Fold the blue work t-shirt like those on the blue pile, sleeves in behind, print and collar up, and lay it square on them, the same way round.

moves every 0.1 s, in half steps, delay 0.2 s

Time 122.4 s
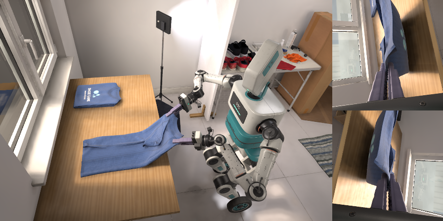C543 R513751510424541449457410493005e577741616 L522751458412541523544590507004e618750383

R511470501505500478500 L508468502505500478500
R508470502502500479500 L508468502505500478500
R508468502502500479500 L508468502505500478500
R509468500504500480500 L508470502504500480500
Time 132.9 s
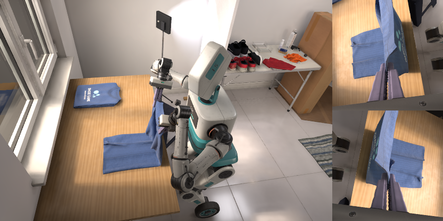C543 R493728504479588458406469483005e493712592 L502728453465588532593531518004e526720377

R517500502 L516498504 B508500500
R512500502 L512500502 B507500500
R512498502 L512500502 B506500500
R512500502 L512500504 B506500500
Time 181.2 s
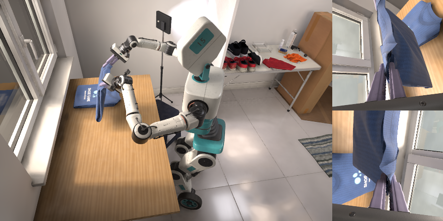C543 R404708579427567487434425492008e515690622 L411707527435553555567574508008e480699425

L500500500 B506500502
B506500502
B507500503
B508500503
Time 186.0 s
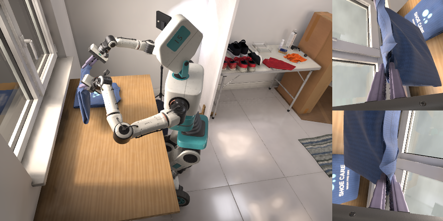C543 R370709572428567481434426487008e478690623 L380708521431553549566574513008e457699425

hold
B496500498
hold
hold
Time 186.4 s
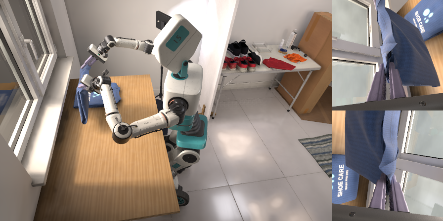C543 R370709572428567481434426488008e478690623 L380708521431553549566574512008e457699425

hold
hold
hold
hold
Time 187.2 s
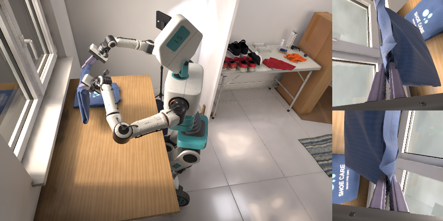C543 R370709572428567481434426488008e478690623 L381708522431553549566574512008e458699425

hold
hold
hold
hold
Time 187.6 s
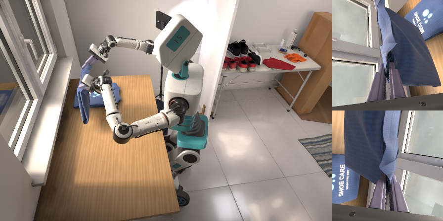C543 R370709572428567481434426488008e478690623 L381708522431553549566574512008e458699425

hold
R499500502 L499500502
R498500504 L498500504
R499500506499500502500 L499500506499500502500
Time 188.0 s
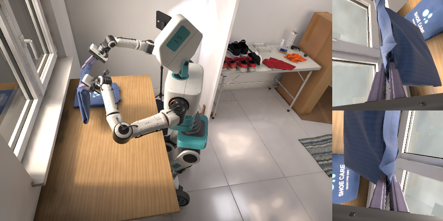C543 R370709573428567481434426488008e478690623 L381708522431553550566574512008e457699425

R498498508 L498500508
R496498512499500502500 L497498510501500503500
R496500512501500503500 L494498511501500503500
R495500513501500503500 L494500515
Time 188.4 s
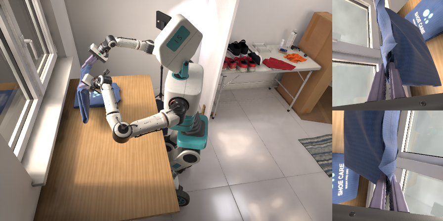C543 R370708574427566481435425488008e479691624 L380708523430552549565575512008e457699426

R494500515500500504500 L495500518498500504500
R493500517 L493500517500500504500
R494500520498502504500 L493498517500500504500
R492498520500502504500 L492500519500500504500
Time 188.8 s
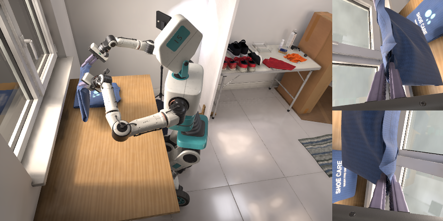C543 R369709578425564481437423488008e480692626 L379708527429550549563577512008e455700429

R492500520500500504500 L492498520500500504500
R491500522500500504500 L491500522500500504500
R491500525499500506500 L491500522499500506500
R491500527499500506500 L490500524499500506500
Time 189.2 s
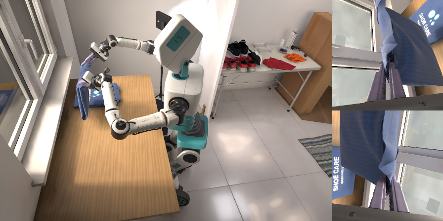C543 R367708582423561481440421489008e481694628 L377708531428548549560579511008e453700433

R490500524499500506500 L489500526499500506500
R489498526499502506500 L487500525499500506500
R489500526499502506500 L489500526499500506500
R488500527499500506500 L489500526499500506500
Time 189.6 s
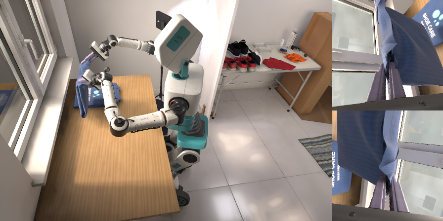C543 R364708588420557481444418490008e482696631 L375708537426545549557582510008e451700437

R486500527499500506500 L488502527501500507500
R486500527498502508500 L485502528500500509500
R487502529500502509500 L485500528498500508500
R487502529500500509500 L487500529498500508500
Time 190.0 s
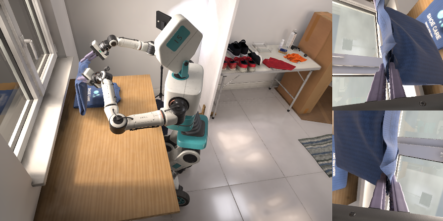C543 R361709594417552481448415491008e483698632 L371708544423541549552585509008e449701443

R485500528498500508500 L488500527498500508500
R485500528499500506500 L486500527501500507500
R487500529499502506500 L485500528501500507500
R485500528500502509500 L483502527498500508500
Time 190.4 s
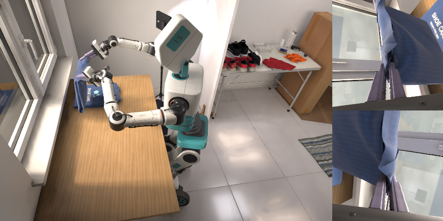C543 R358709600415548481452413491008e484700634 L369708549421538548548587509008e448702449

R484500530500502509500 L485502528497500510500
R485500528499500511500 L485500528499500511500
R485502528499500511500 L485500528500500509500
R483502527497502510500 L483502527500500509500
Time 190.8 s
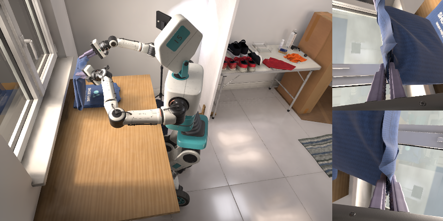C543 R355709606412543481458410492008e485703635 L365709555419534548542590507008e447703455

R484500526497502510500 L484502526499500511500
R484502526500502509500 L484502526497500510500e496500525
R484502526500500509500 L484502526498500508500e498498526
R483502525499500511500 L485502524500500509500
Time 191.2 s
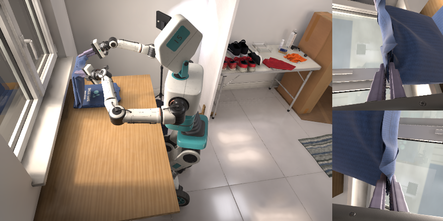C543 R352710612409537482464407494008e485705635 L362710561417529548536593506008e446704461

R483504523497502510500 L485502524499500511500
R483502523498502508500 L483502523497500510500
R485502524500502509500 L484502521498500508500
R486504522500500509500 L486504522500500509500
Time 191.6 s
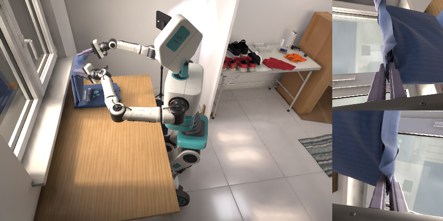C543 R348711618406530482470405495008e484708633 L358710567415524547530595505008e446705467

R485502519498500508500 L487504520500500509500
R485502519498502508500 L488504519499500506500
R485502519501502507500 L488502519499500506500
R488504519501502507500 L488502519498500508500
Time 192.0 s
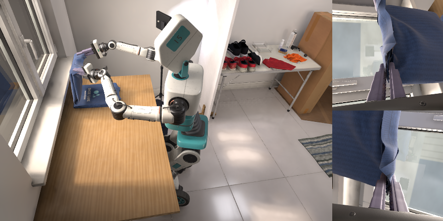C543 R345711622405525482475403496008e483710631 L355711571414521547526597504008e446707473

R487502516499502506500 L489502517499500506500
R490502515499500506500 L489502512499500506500
R491500513499500506500 L490502511499500506500
R492502511 L492502511500500504500
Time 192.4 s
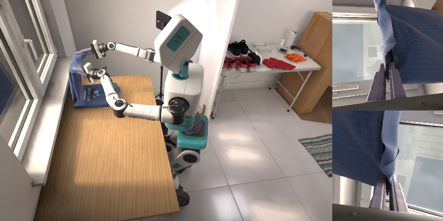C543 R342712626404521483479402496008e481712628 L353712575414517547521598503008e447708478

R493502510500500504500 L493502512500500504500
R494500508500500504500 L494500508500500504500
R494502508498502504500 L495500506500500504500
R495502504 L497500505
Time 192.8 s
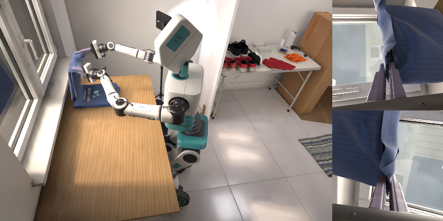C543 R341713628403518483482402496008e479712626 L351712577413515547519598503008e448709481

R496500503 L498500504
L497498501499500502500
hold
hold
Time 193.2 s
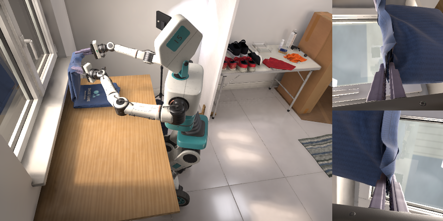C543 R340713629403518483483402497008e478712624 L350713578413514547518598503008e448709482

hold
hold
hold
hold
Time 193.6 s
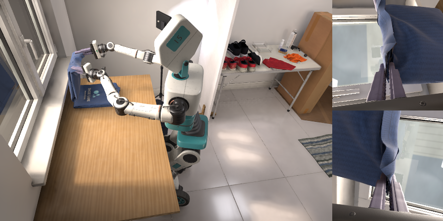C543 R340713629403518483482402497008e478712624 L350713578413514547517598503008e448709482

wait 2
R497500501501500503500 L498502499
R496502500501502503500 L494504499
R492504498 L494504499
R492504498500504500500 L494504499
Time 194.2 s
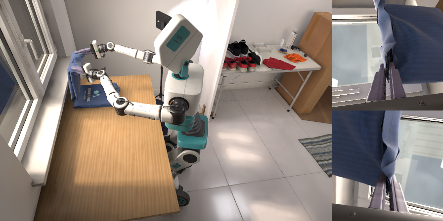C543 R339713629403517484483401497008e478712624 L349713578413514547517598503008e448709483

R492504498 L494504499
R492504498502504501500 L492506498
R492506498501504503500 L492506498
R492506498501504503500 L494506499
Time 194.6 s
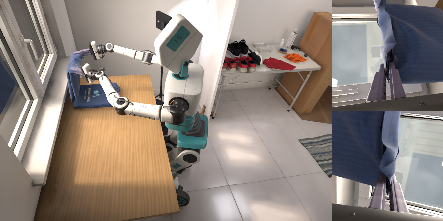C543 R338714629403517486483402497008e476711621 L348714578413514547517598503008e448709483

R494508499502504501500 L494508499
R494508499502504501500 L494508499
R494508499500504500500 L495508497
R496508500500506500500 L496508498
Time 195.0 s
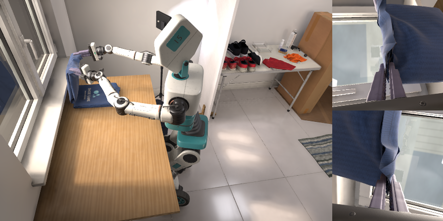C543 R336716628402517489483401496008e475712619 L346716578413514547517598503008e449710485

R497508501 L496510498
R499510502501504503500 L498510499
R500512500 L500510500
R500512500500500500500 L500510500
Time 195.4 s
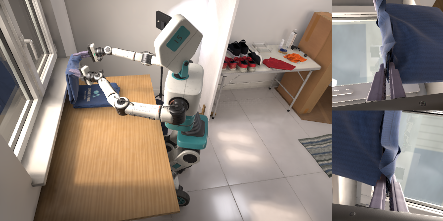C543 R335718628402517492483401497008e475713619 L346718577413514547517598503008e449711485

R500512500 L500512500
R500512500 L502514501
R502516501 L502516501
R502516501500500500500 L502516501500500500500
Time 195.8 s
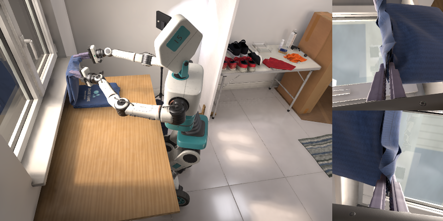C543 R335721628402517492483402497008e475714618 L346721577413514547517598503008e449713485

R502516501 L500516500
R501516498 L501516498
R501516498 L503516499
R502516501501500498500 L503514499501498498500
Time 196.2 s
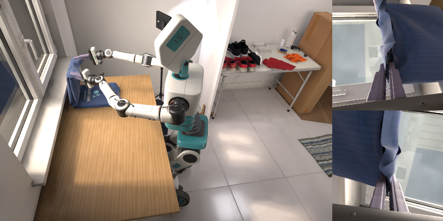C543 R336725628402518492483402497008e475716618 L346725577413514547518598503008e449715485

R502514501 L502514501
R504514500501500498500 L504514502501500498500
R506516501 L506516501
R510514503501498498500 L509514500501500498500
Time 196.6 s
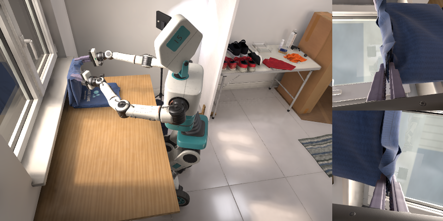C543 R336728628402519492481402496008e476717619 L346728578413515547519598504008e450717485

R512512502499498497500e512502524 L512514502501500498500
R514512503499498497500 L514512503499500497500
R517514502499496497500 L515514501499500497500
R517514502 L515514501501500498500
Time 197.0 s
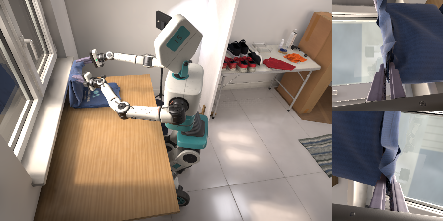C543 R338731629403521491479402496008e478718623 L349731578413517547521598504008e450719484

R517514502501498498500 L515514501501500498500e497502492
R517514502500498496500 L516514504501500498500
R516514504500498496500 L516512504500500496500
R515514501500496496500 L514516503500500496500
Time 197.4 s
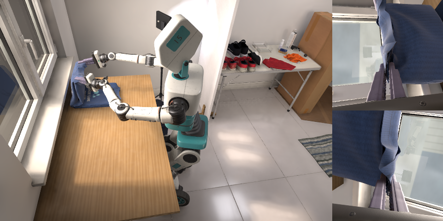C543 R342735630403524490477403495008e482720628 L352734579414518547523597504008e449720482

R515514501 L514514503500500496500
R514514503499498497500 L515514501502500496500
R516514504500496496500 L515512501502500496500
R515512501500496496500 L514512503500500496500
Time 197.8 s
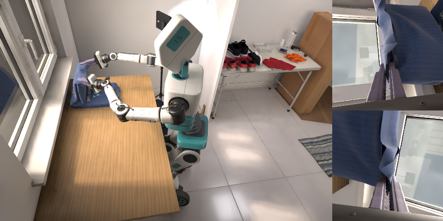C543 R345738630404527488474404495008e485722631 L356738579414521547527596505008e450721481

R514512503500498496500 L514512503500500496500
R514512503500498496500 L514514503
R515512501500496496500 L514514503502500496500
R514512503 L514512503
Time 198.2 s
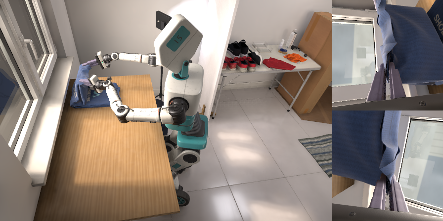C543 R348741631406530486471405494008e487722634 L359741580415524547530595505008e450723481

R514512503499498497500 L512510502500500496500
R512510502499498497500 L512510502
R512510502500498496500 L512508502501500498500
R512508502 L512510502501500498500
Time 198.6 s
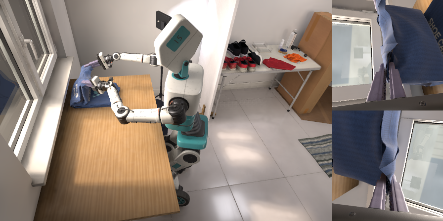C543 R351743631407532484468405494008e489723636 L362743580416526547532594506008e450724480

R506506501
hold
R500500500
L500500500
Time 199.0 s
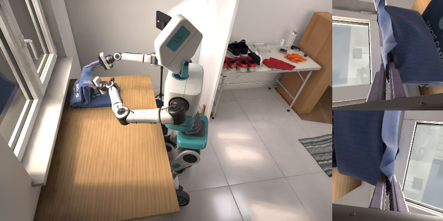C543 R353745631407534483467406494008e491724637 L363744580416527547533594506008e450725480

hold
hold
R500500500
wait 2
R504502502 L503502499501500498500
R506506501 L506504501
R509508500501498498500 L508508502
R511510501 L510510503
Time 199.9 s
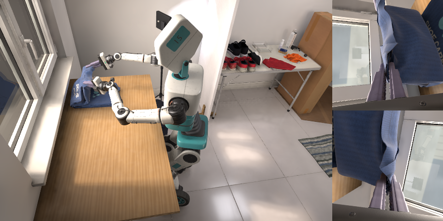C543 R353745632407534483467406494008e491724638 L364745580416527548534594506008e450725479

R512510502499498497500 L512510502501500498500
R512510502 L514510503
R514510503 L515512501499500497500
R514514503499498497500 L515514501499500497500
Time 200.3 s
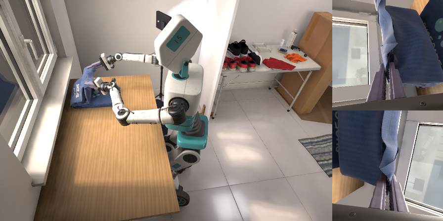C543 R356747632408535482465406493008e493725639 L366747581417527548535594507008e451727479

R517514502 L514514503
R517514502499498497500 L516514504501500498500
R518516505 L519514503502500496500
R517516502500498496500 L519516503
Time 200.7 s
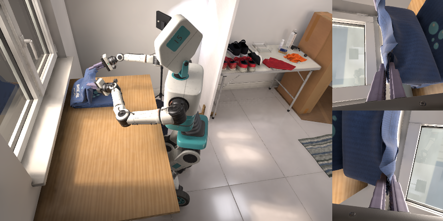C543 R359750633409536481464407494008e496726641 L369750582417529548536593506008e451729479

R519516503 L519516503499500497500
R519516503 L519516503499500497500
R520518504499498497500 L520518504500500496500
R520518504500498496500 L520520504
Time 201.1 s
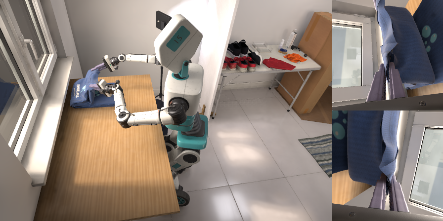C543 R363754633410538480462408493008e500727644 L373753582418531548538592507008e452731478

R521518502500498496500 L520520504502500496500
R521520502500498496500 L522518505
R522520505 L520518504501500498500
R521520502e519498512 L520520504499500497500
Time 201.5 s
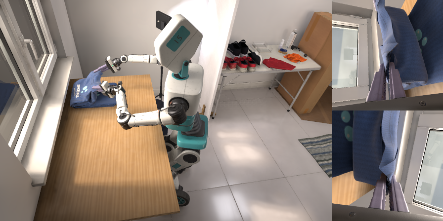C543 R368758634411541479460409493008e503728646 L379758583418532548540591507008e453734478

R522522505501500498500 L522520505
R520520504500500496500 L522520505501500498500
R522520505 L520520504502500496500
R521520502 L520520504
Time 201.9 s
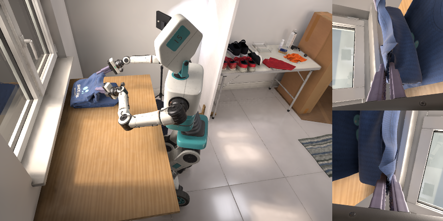C543 R373762635412542479459409492008e508728648 L383762584419533548541591507008e455737478

R522520505501500498500 L523520503499500497500e503506499
R520520504 L523520503499500497500e503506499
R520520504500498496500 L520520504502500496500e504508500
R521520502 L520522504e506512501
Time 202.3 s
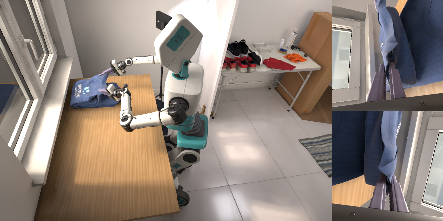C543 R377767636412543479457410492008e512729650 L388766585419535548543590507008e455739479

R520518504501500498500 L520520504e506512501
R520520504501500498500 L520518504499500497500e506512501
R520520504502500496500 L520518504
R519518503 L519518503
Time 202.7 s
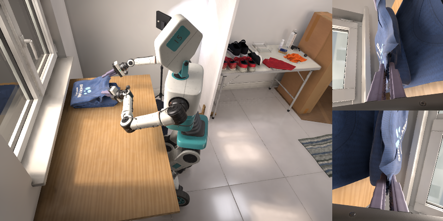C543 R382771636413545479456411492008e515730652 L392771586420535548544589508008e457742479

R519518503 L519518503501500498500
R519518503499500497500 L518518505502500496500
R516516504 L518518505
R515516501 L516516504
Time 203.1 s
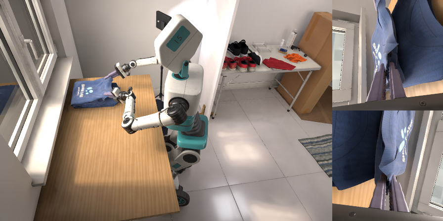C543 R386775637414546479454411491008e518730653 L396775586420537548546589508008e459744479

R515516501501500498500 L514516503499500497500
R514516503 L514514503
R513516505 L513514500
R512512502499500497500 L512512502501500498500
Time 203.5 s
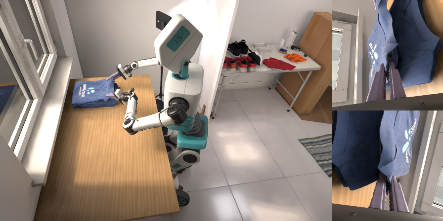C543 R389778638414547479454412492008e521730654 L399778587421538548547588508008e460746480

R512510502 L512512502
R511512501 L511512501
R510510503501500498500 L509510500
R508508502 L508508502501500498500
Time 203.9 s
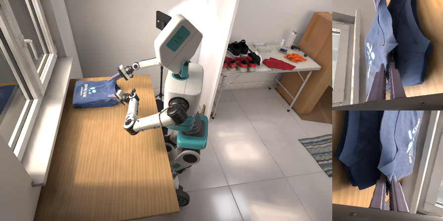C543 R392781638415548479453412492008e523731654 L402781587421538548548588508008e461748480

R506506501
L502502501
hold
hold
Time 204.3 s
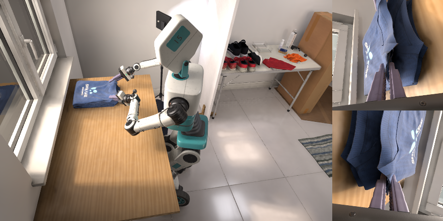C543 R393783638415548480452413491008e523731654 L403782588421538548548587509008e462749480

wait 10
L503500499
R502502501 L503502499
R504502500 L504502500
R506502501 L505502498
R507504499 L507502499
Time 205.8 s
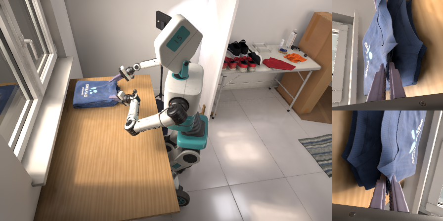C543 R394783638415549480452413492008e524731654 L404782588421538548548587509008e462749480

R507504499 L507504499
R507502499 L507504499
R507502499 L507502499
R507504499 L505502498
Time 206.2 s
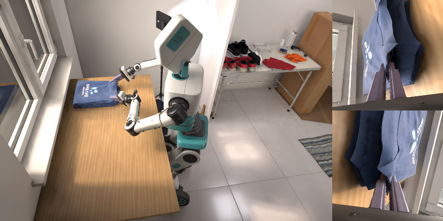C543 R395784638415548480452413491008e525730655 L405783587421538548548587509008e462750480

L505504498
R504502500 L505504498
R504502500 L505504498
R503502499
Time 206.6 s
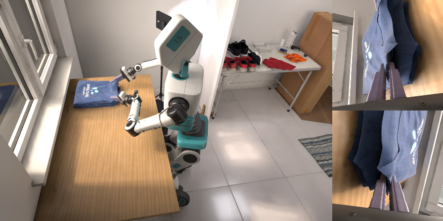C543 R396784638415548480452412492008e526730655 L406783587421538549547588509008e463750480

hold
hold
hold
R500500500500500500518 L502500501498502499518
R500498500 L502498501
